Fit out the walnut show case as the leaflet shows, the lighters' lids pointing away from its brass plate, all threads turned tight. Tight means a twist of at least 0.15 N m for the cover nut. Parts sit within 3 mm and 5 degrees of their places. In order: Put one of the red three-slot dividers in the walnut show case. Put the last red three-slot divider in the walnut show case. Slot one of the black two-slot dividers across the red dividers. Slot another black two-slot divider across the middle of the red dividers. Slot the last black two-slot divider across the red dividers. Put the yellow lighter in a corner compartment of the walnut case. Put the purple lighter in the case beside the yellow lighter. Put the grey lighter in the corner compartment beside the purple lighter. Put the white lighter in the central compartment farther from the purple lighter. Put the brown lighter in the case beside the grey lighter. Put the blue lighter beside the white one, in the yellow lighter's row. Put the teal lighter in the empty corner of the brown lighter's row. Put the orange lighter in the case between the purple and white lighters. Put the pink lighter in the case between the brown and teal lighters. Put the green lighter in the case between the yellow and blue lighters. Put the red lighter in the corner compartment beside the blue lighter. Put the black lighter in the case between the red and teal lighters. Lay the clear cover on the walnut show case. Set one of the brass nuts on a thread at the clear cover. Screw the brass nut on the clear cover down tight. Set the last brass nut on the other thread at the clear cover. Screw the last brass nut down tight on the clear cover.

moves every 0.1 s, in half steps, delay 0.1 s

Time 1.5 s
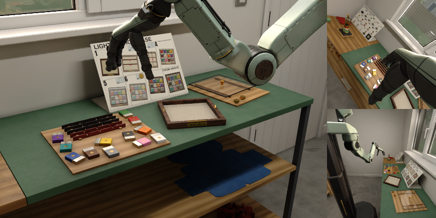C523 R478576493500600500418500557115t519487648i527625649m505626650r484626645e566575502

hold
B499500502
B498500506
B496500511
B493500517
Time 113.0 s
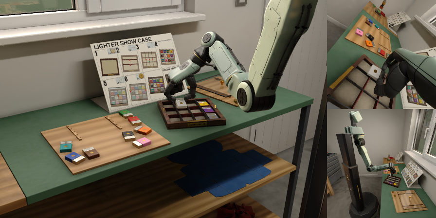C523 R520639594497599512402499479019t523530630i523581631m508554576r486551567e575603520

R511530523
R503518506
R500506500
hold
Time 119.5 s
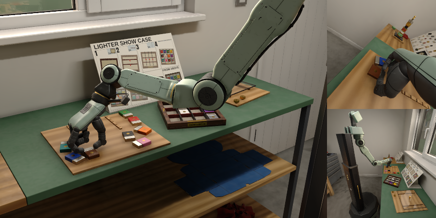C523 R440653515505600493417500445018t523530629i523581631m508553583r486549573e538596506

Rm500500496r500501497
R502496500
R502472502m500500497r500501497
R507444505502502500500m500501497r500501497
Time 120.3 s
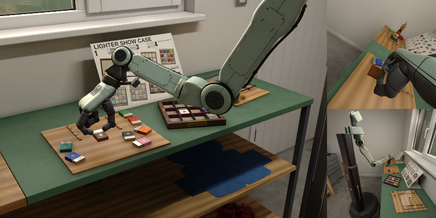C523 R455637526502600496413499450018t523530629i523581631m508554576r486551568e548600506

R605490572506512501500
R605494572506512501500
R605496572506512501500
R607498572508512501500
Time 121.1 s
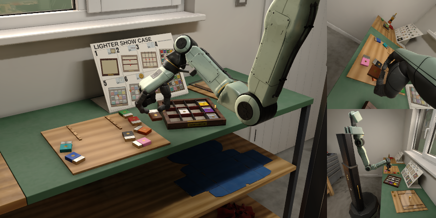C523 R498635556497600505406499466018t523530629i523581631m508554576r486551568e573607502

R605506572508512499500
R605508572508512499500
R607510572508512499500
R603512571508512499500
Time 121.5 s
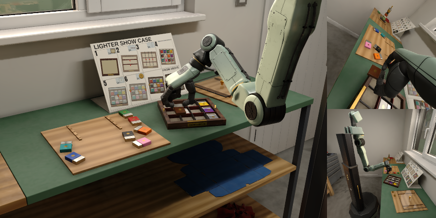C523 R521636572496599511403499475018t523530629i523581631m508554576r486551568e578608502

R592516564508510499500
R577522554508510497500
R548528533
R522530514502502498500
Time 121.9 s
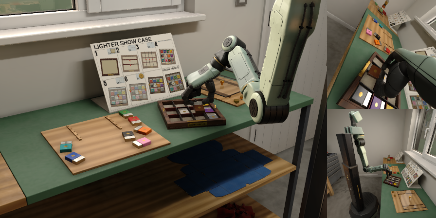C523 R537641584496599515402499482018t523530629i523581631m508554576r486551568e581608504

R507520505
hold
R500500500
hold
R500502500
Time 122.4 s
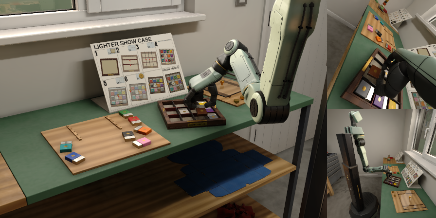C523 R538643584497599516402500482018t523530629i523581631m508554576r486551568e582608504

R498516502500502498500
R496532502
R498532500500502498500
R500522500
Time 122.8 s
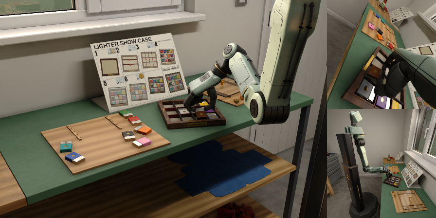C523 R538648585499599516401501483018t523530629i523581631m508554576r486551568e582608503

R500514500
R500510500t501514494i502486494r500501500
R500506500t500505498i501495498
Rt500499500i500501500r500499500
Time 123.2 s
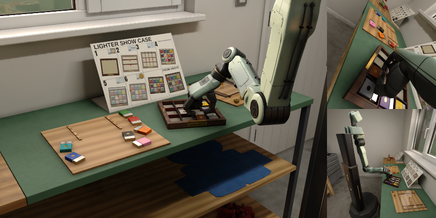C523 R538651585499599516401501483018t523530629i523581631m508554576r486551568e582608502

Rr500499500
Rt500498500
R500500500t500498500i500503500m500499502r500500502
Rt500498500i500504500m500499507r500499506
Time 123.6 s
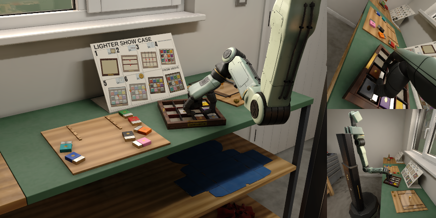C523 R538651585499599516401501483021t522528629i523582631m508554577r486550568e582608502

Rr500499506
Ri499502500m500500507r500499507
R500496500m500500505
R498472498500502500500
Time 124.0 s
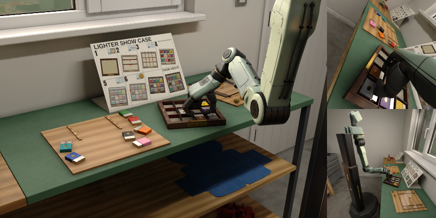C523 R538650585499599516401501483023t522527629i522586631m508553586r486549577e582608502

R489448491498506500500m500500503r500499502
R463446472496524500500m500500502r500499502
R436456451492542501500m500500502r500500502
R422470438492550501500
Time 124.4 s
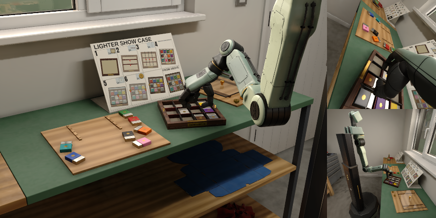C523 R528639577502599512400501506023t522527629i522586631m508552589r486548579e581609497

R420484439492550503500m500500501r500500501
R425492442493548505500
R429494444493546505500
R431496445493546505500
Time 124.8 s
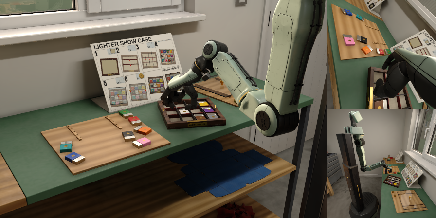C523 R514637566504600506407501537023t522527629i522586631m508552589r486548579e583609487

R434496447493544505500
R436498449495542507500
R436498451495542507500
R436498451495540507500
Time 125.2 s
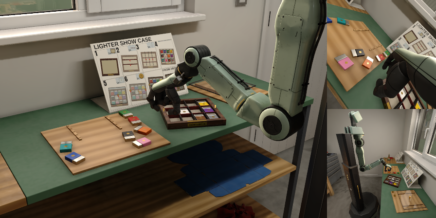C523 R499637554501600500425501566023t522527629i522586631m508552589r486548579e585610485

R436498449495540507500
R436500449495542509500
R434500447495544509500
R433500445495546509500
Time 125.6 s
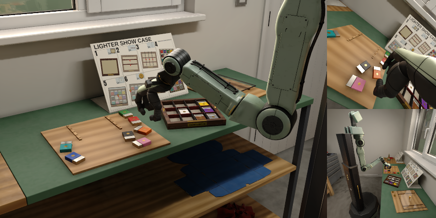C523 R485637543495600497449500586023t522527629i522586631m508552589r486548579e580609487

R429502442497548508500
R425504440497550508500
R422504436497552508500
R420504435497552510500
